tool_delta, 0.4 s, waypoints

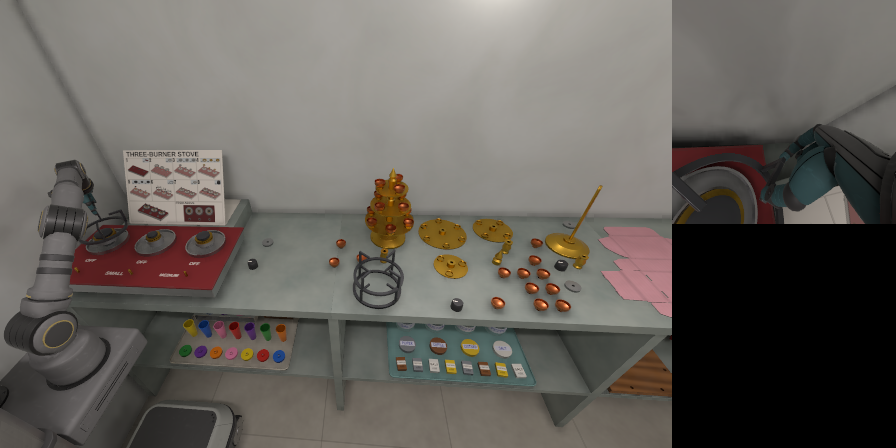R -954 622 938, 2 100 -8, -60 8 80, 24, tips 12 13 105, 13 63 105, 6 37 53. Base. Camera 1678, -3 61 79, 100 4 0

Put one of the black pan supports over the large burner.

R511504531501500494485t504540484i506462483m500500501 B500500500
